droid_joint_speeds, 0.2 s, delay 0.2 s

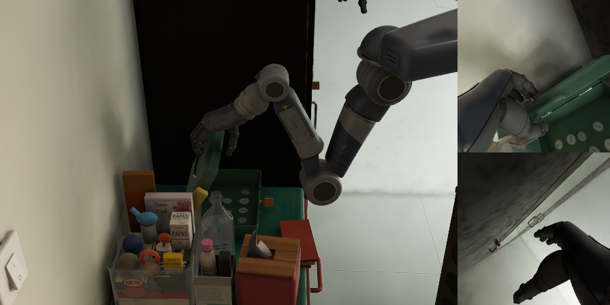R joints -6 111 -61 74 63 -115 70, 459 77 428, 0 0 -100, 100 0 0, 96, tips 15 -12 123, 21 106 124, 4 106 125, -13 107 122, -28 104 102. L joints 77 31 -2 123 9 -108 -4, 221 580 207, 7 14 -99, -43 -89 -16, 52, tips 15 -13 125, 21 -80 126, 4 -81 125, -13 -81 122, -27 -83 109. Torso joints 663. Camera -1004 970 984, 81 -28 -52, -35 -94 -4

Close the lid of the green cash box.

[0.00, 0.00, 0.00, -0.01, 0.00, 0.00, 0.00, 0.00, 0.000, 0.000, 0.000, 0.000, 0.000, 0.000, 0.000, 0.000, 0.000, 0.000, 0.000, 0.000, 0.000, 0.000, 0.000, 0.00, -0.01, 0.00, 0.01, 0.00, 0.00, -0.01, 0.46, 0.000, 0.000, 0.000, 0.000, 0.000, 0.000, 0.000, 0.000, 0.000, 0.000, 0.000, 0.000, 0.000, 0.000, 0.000, 0.000]
